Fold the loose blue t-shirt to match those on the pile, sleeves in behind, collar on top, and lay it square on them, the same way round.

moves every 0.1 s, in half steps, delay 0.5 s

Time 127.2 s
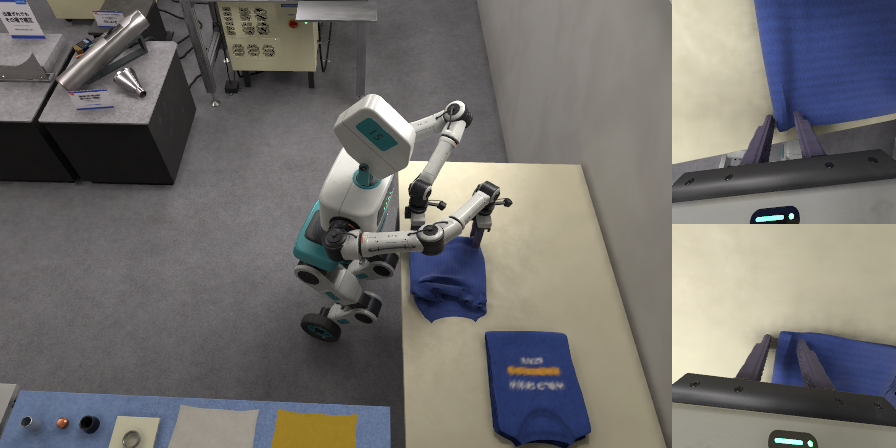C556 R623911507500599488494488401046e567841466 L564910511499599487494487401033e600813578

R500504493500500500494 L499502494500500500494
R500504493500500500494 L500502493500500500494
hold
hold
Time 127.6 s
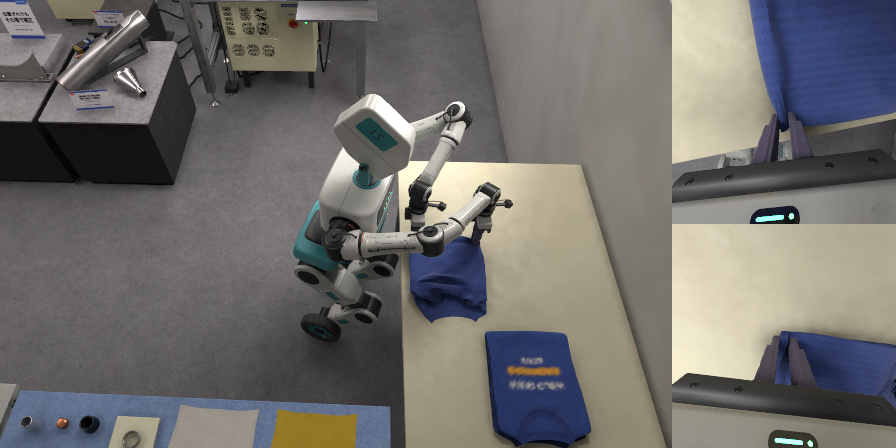C556 R623910506499599488494488401017e567841464 L564910509499599487494487401016e600813577

hold
hold
hold
hold
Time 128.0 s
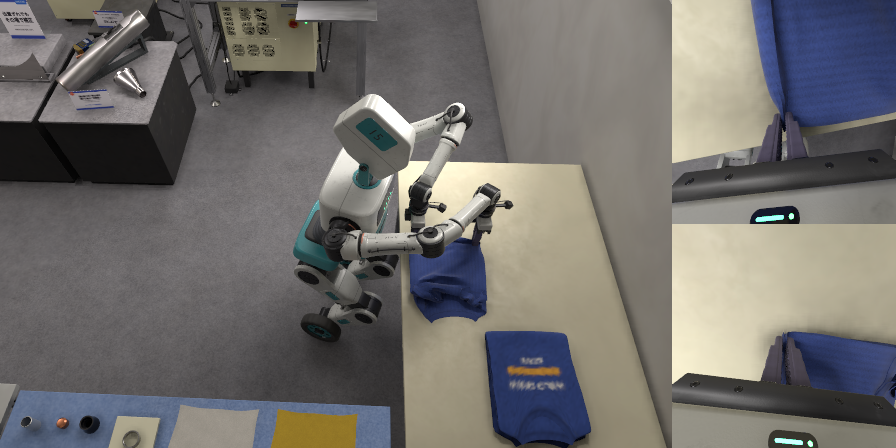C556 R623910505500599488494488401007e566841463 L564910508499599488494488401008e600813575

R500500497e500490500 L501498498e500494497
R500490497e500480500 L501488498e500484497
R500478497e500472500 L500474497e500474497
R500466500e500466500 L498464499e500464500
R500454500e500458500 L500454500e499458502
R500448500e499454502 L500450500e499456504
R500454500e499456502 L500454500e499458502
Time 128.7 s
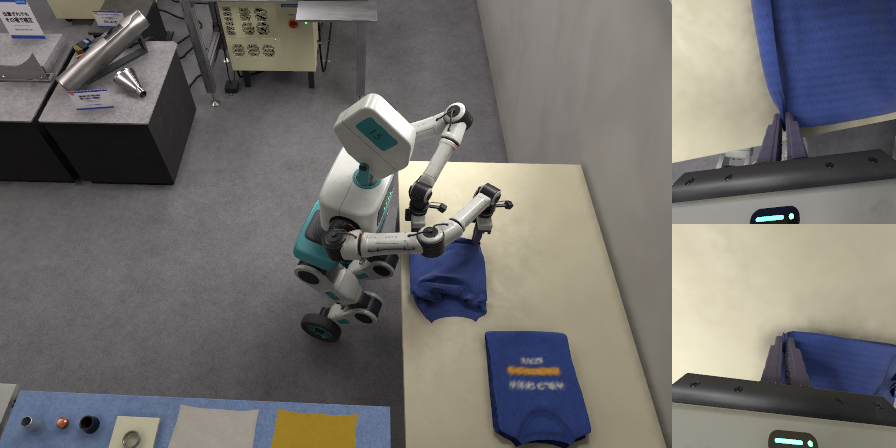C556 R623909504500599488494488401007e566840463 L564909508499599488494488401008e600812575

R500460500e500460500 L500460500e500460500
R500462500e500462500 L500462500e500460500
R500460500e500462500 L500460500e500462500
R500462500e502462501 L500462500e500462500
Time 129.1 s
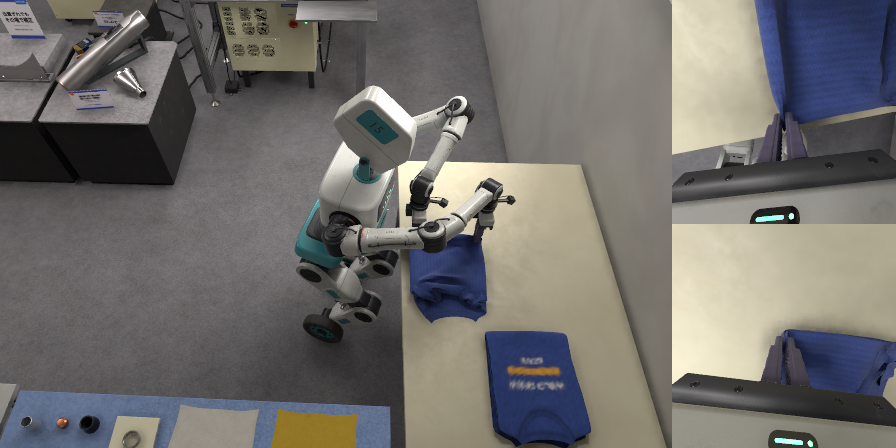C556 R623901504500599488494488401007e566832463 L564900508499599488494488401008e600805575

R500462500e500460503 L500462500e500462500
R500462500e500462503 L502462501e500462500
R500460500e500462500 L500460500e500460500
R500460500e500460500 L500460500e500460500
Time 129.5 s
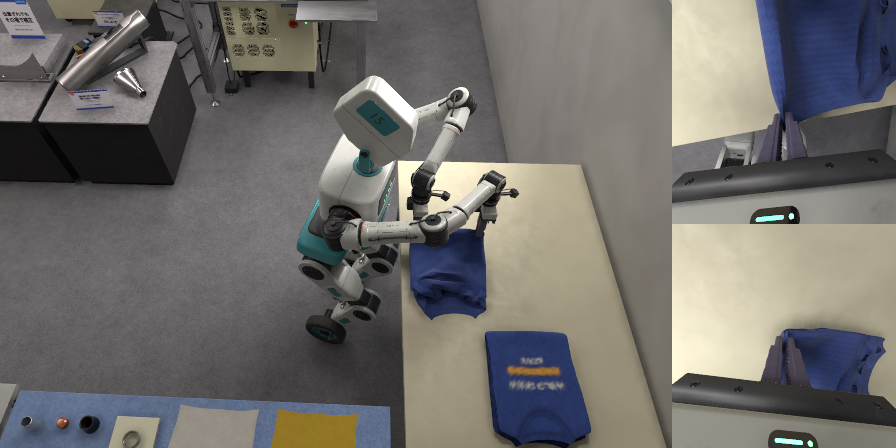C556 R623891504500599488494488401007e566823463 L564891508499599488494488401008e599796576

R500462500e500460500 L500460500e500460500
R500462500e502462501 L500462500e501460498
R500458500e502460501 L500460500e501458498
R500458500e500456500 L500458500e500458500
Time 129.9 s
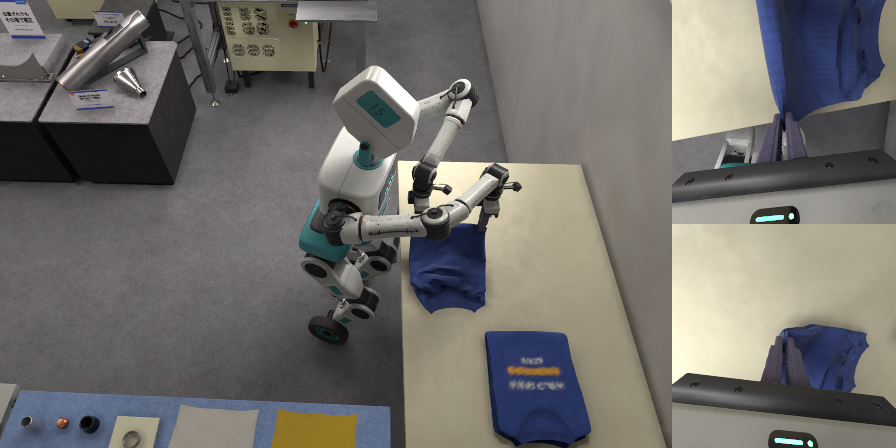C556 R623883504500599488494488401007e566814463 L564882508499599488494488401008e600787576

R500460500e499458502 L500460500e500458500
R500462500e500462500 L500462500e501460498
R500468500e502464501 L500470500e502462494
R500480500e500474500 L499480502e502472494
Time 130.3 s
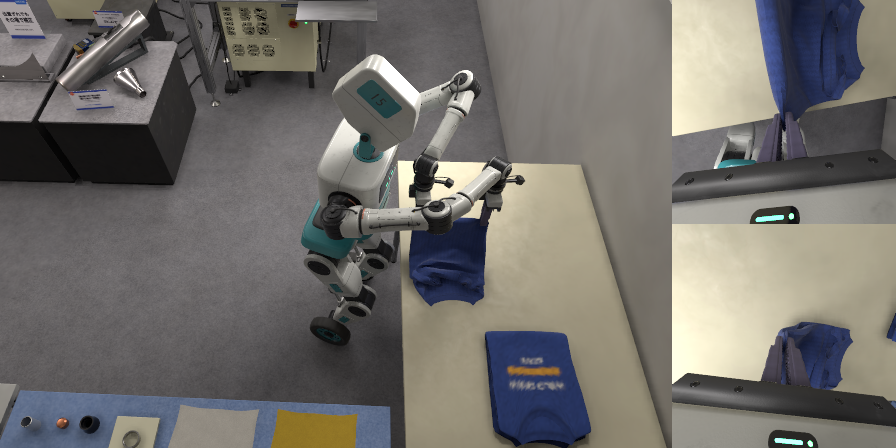C556 R623874504500599488494488401007e566805463 L564873508499599488494488401008e600778576

Re500488500
L500498500
hold
hold
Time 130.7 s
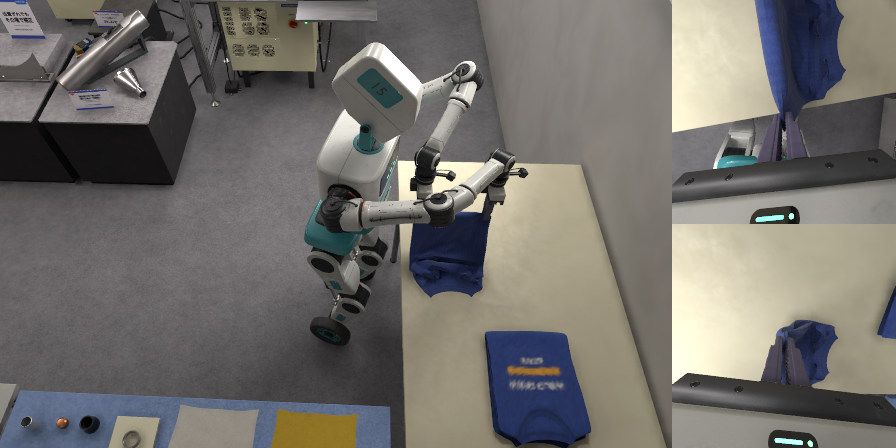C556 R623865504500599488494488401007e566796463 L564865508499599488494488401008e600769575

hold
R500498500
hold
hold
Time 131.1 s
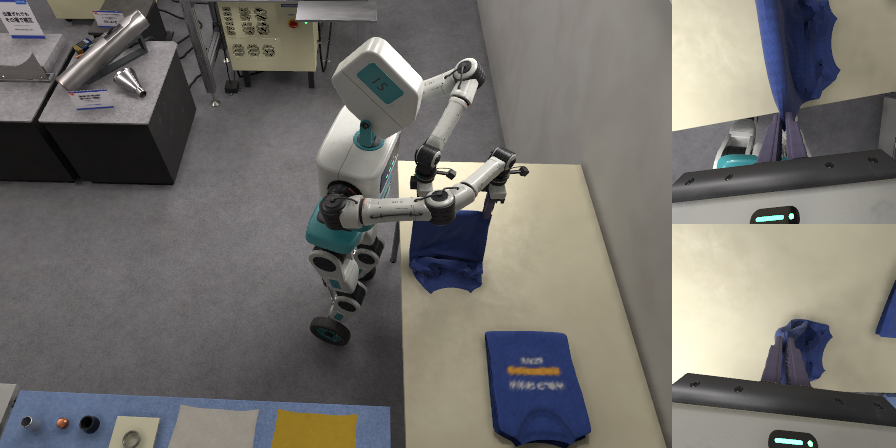C556 R623864504500599488494488401007e566792463 L564863508499599488494488401008e600765575

R500494500 L500496500
R499490502 L501492498
R500486500502498501500 L500486497
R501482498 L500482497
R501474496 L500476497
R498470496 L499470494503500500500
R499464494 L499462494
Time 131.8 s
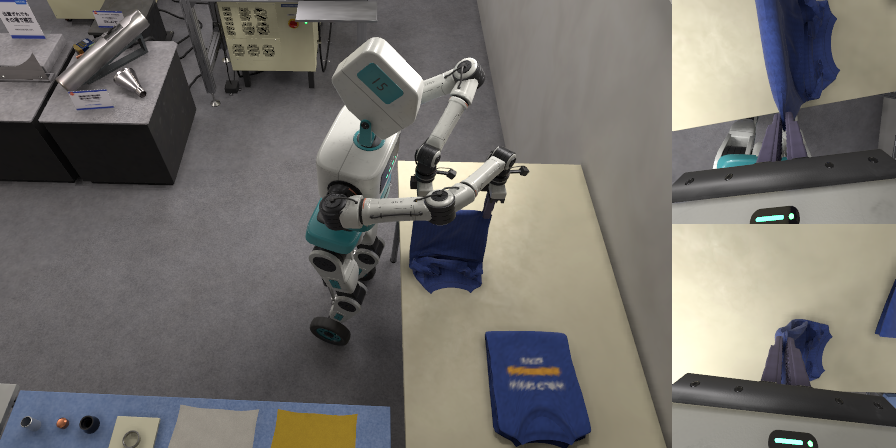C556 R623863504500599488494488401007e566792463 L564863508499599488494488401008e600765575

R499458492502500501500 L499458494
R499454492 L499454492503502500500
R500450490503502500500 L500450490
R500448490 L499450492503500500500
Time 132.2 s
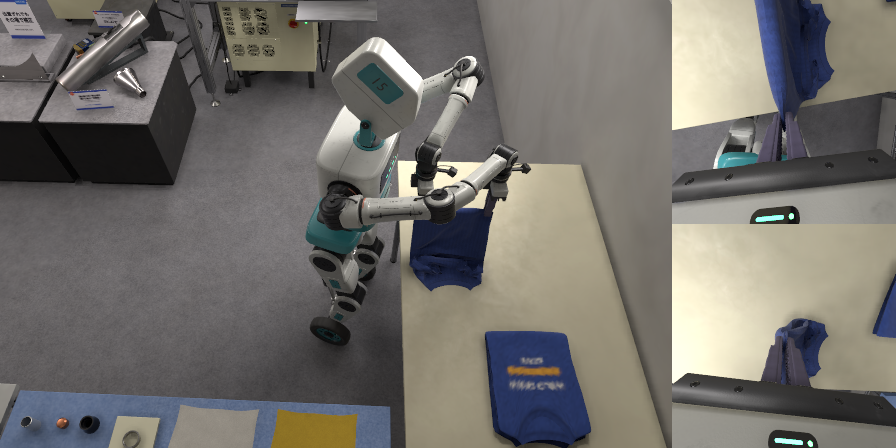C556 R623859504499599489495489401007e566790463 L564859507499599488494488401008e599764576

R500448490503500500500 L499448492504500501500
R500450490504500501500 L500450490504500501500
R499452487504502501500 L500454490504500501500
R499456487504502501500 L499456492506502499500
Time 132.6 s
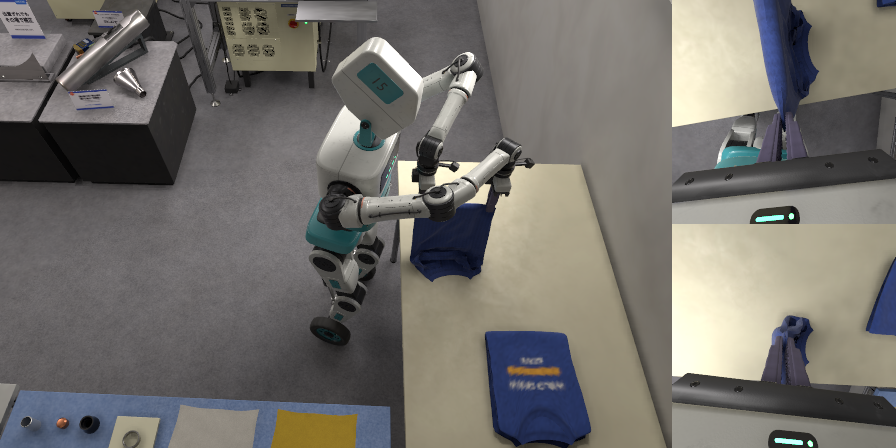C556 R622850502499599489495489401007e565786462 L564850506499599490494490401008e597761577

R500458490504500501500 L500458493506502499500
R500460490506502499500 L500462493506502499500
R499464484506504499500 L501464496506504499500
R499464477506512499500 L502466501506512499500
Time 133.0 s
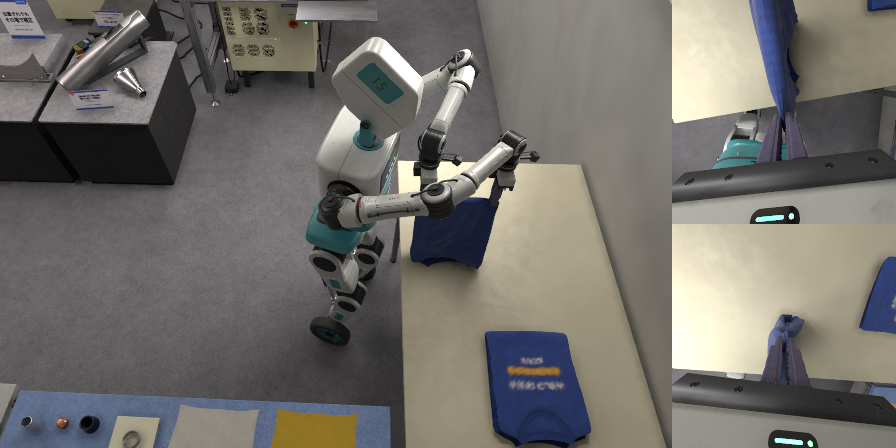C556 R622838500499600492494492400007e563781461 L564838504499600492493492401008e595758576

R499466470506520499500 L504466508506520499500
R498468464507526500500 L508468516508526499500
R496470458508530499500 L512470521508530499500
R493472454507534497500 L514474525508534499500
